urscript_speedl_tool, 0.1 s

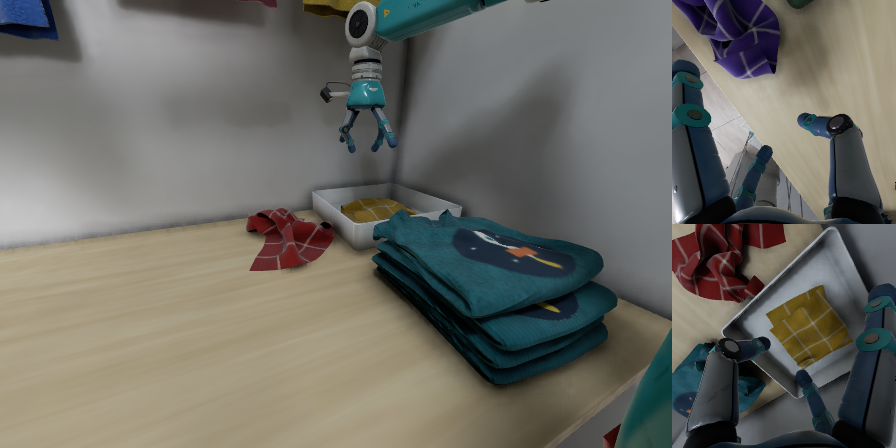R 62 41 565, 0 100 0, 88 0 47, 44, tips 0 -29 123, 96 0 108, 0 28 123, -96 0 108. L -460 62 -14, 0 100 0, -65 0 76, 43, tips 0 29 123, 96 0 108, 0 -28 124, -95 0 110. Base. Head -40 22. Camera 1033, 0 37 93, 100 0 0

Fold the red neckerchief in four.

speedl(in_tool([-0.021, -0.182, 0.007, -0.01, 0.00, -0.56]), a=5) # right
rq_move(166) # right
set_thumb([0.000, 0.000, 0.000]) # right
set_index([0.000, 0.000, 0.000]) # right
set_middle([0.000, 0.000, 0.000]) # right
set_ring([0.000, 0.000, 0.000]) # right
speedl(in_tool([0.000, 0.000, 0.000, 0.00, 0.00, 0.00]), a=5) # left
rq_move(167) # left
set_thumb([0.000, 0.000, 0.000]) # left
set_index([0.000, 0.000, 0.000]) # left
set_middle([0.000, 0.000, 0.000]) # left
set_ring([0.000, 0.000, 0.000]) # left
set_base([0.000, 0.000, 0.00])
set_head([0.00, 0.00])
